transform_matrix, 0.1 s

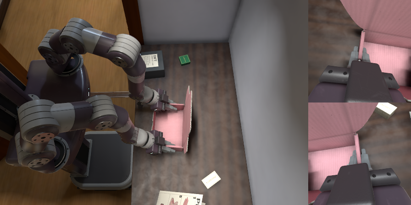R 475 -107 30, 73 -8 -68, -7 -100 4, 14. L 489 94 31, 70 -3 -72, -8 -100 -4, 13. Base. Camera 468 -394 1119, -6 43 -90, 100 1 -6
right matrix: 0.677 -0.074 0.732 0.475 -0.018 -0.996 -0.084 -0.107 0.735 0.044 -0.676 0.030; gripper: 0.014
left matrix: 0.713 -0.082 0.697 0.489 -0.090 -0.996 -0.025 0.094 0.696 -0.045 -0.717 0.031; gripper: 0.013
base: 0.000 0.000 0.000

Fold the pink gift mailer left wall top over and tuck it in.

right matrix: 0.639 -0.081 0.765 0.475 0.006 -0.994 -0.111 -0.108 0.769 0.075 -0.635 0.020; gripper: 0.005
left matrix: 0.699 -0.076 0.711 0.490 -0.097 -0.995 -0.011 0.095 0.708 -0.061 -0.703 0.021; gripper: 0.000
